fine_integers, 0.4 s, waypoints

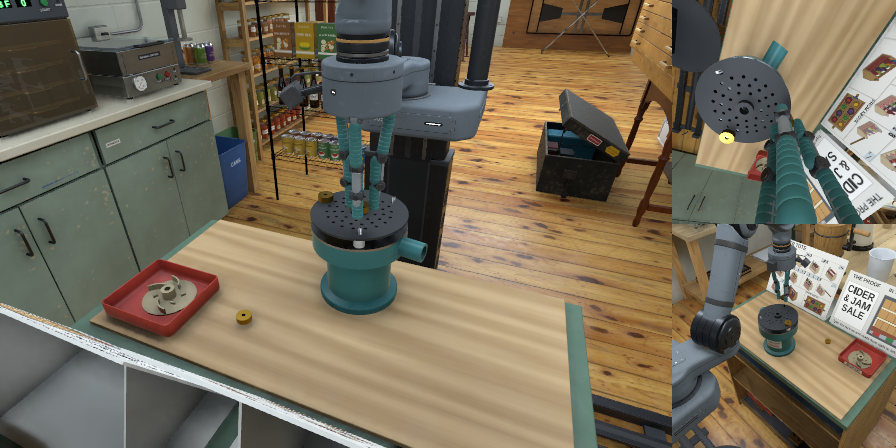R 585 82 1049, 0 0 -100, 39 92 0, 24. Base. Camera 1078 255 1334, -78 -34 -52, -38 92 -2
58495,8236,104893,6221,30785,51,2423,0,0,0

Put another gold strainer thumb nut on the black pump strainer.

58590,8174,101503,6214,30753,71,1487,6,-4,0
